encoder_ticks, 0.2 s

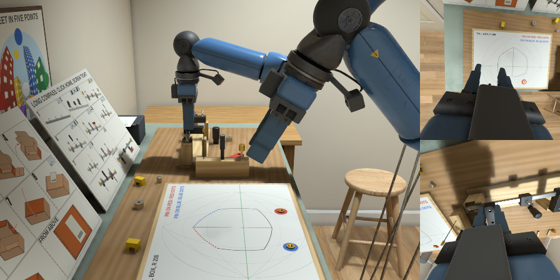R joints 11 28 77 0 -105 -11, 590 -310 122, 0 0 -100, 0 -100 0, 23. L joints 10 -4 142 9 -110 -12, 433 244 250, 47 -7 -88, -14 -99 0, 40. Torso joints 797. Base. Camera 487 875 475, 3 -95 -32, -100 -3 -1
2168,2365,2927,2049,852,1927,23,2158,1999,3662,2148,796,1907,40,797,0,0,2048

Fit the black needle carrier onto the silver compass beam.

2168,2362,2906,2049,878,1927,0,2158,2000,3662,2148,796,1907,40,797,0,0,2048
